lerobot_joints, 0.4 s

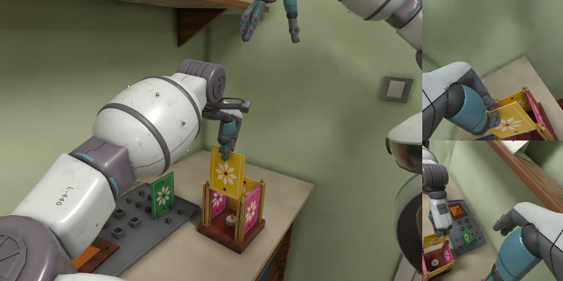R joints 28 123 43 85 134 -85 -12, 598 -417 1398, 0 0 -100, 82 57 0, 119, tips 21 -14 152, 30 130 154, 6 130 155. L joints 131 20 -71 105 96 -66 5, 608 -211 1100, 3 -10 -99, -13 99 -10, 0, tips 22 -48 153, 25 -65 155, 9 -56 78. Torso joints 296. Base. Camera 283 417 1411, 48 -80 -37, -85 -53 4
{"right_j1.pos": 27.8, "right_j2.pos": 122.8, "right_j3.pos": 42.7, "right_j4.pos": 85.2, "right_j5.pos": 134.0, "right_j6.pos": -84.8, "right_j7.pos": -12.3, "right_grip.pos": 100, "right_thumb_x.pos": 21.3, "right_thumb_y.pos": -13.6, "right_thumb_z.pos": 151.9, "right_index_x.pos": 29.9, "right_index_y.pos": 129.6, "right_index_z.pos": 153.6, "right_middle_x.pos": 5.8, "right_middle_y.pos": 130.3, "right_middle_z.pos": 154.5, "left_j1.pos": 131.0, "left_j2.pos": 19.8, "left_j3.pos": -70.8, "left_j4.pos": 104.6, "left_j5.pos": 96.2, "left_j6.pos": -66.2, "left_j7.pos": 5.0, "left_grip.pos": 0, "left_thumb_x.pos": 21.6, "left_thumb_y.pos": -47.9, "left_thumb_z.pos": 152.9, "left_index_x.pos": 25.1, "left_index_y.pos": -65.4, "left_index_z.pos": 155.0, "left_middle_x.pos": 8.8, "left_middle_y.pos": -56.2, "left_middle_z.pos": 78.1, "t1.pos": 296.3, "forward.pos": 0.0, "left.pos": 0.0, "turn_left.pos": 0.0}

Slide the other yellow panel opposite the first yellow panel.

{"right_j1.pos": 27.8, "right_j2.pos": 122.8, "right_j3.pos": 42.7, "right_j4.pos": 85.3, "right_j5.pos": 134.0, "right_j6.pos": -84.7, "right_j7.pos": -12.3, "right_grip.pos": 100, "right_thumb_x.pos": 21.2, "right_thumb_y.pos": -13.5, "right_thumb_z.pos": 151.9, "right_index_x.pos": 30.0, "right_index_y.pos": 129.5, "right_index_z.pos": 153.6, "right_middle_x.pos": 5.7, "right_middle_y.pos": 130.2, "right_middle_z.pos": 154.5, "left_j1.pos": 130.4, "left_j2.pos": 19.9, "left_j3.pos": -71.0, "left_j4.pos": 104.8, "left_j5.pos": 95.8, "left_j6.pos": -65.8, "left_j7.pos": 4.9, "left_grip.pos": 0, "left_thumb_x.pos": 23.7, "left_thumb_y.pos": -59.8, "left_thumb_z.pos": 148.9, "left_index_x.pos": 27.1, "left_index_y.pos": -53.1, "left_index_z.pos": 150.5, "left_middle_x.pos": 8.9, "left_middle_y.pos": -56.2, "left_middle_z.pos": 78.0, "t1.pos": 296.3, "forward.pos": 0.1, "left.pos": 0.0, "turn_left.pos": 0.0}
